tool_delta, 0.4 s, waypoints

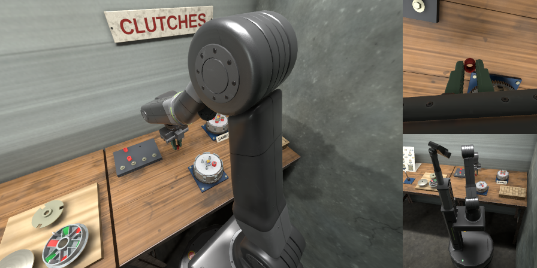R -110 516 442, 0 100 0, 72 0 69, 17. Base. Head 50 45. Camera 1476, 0 71 71, 100 0 0

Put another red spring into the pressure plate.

R398528481500499500483
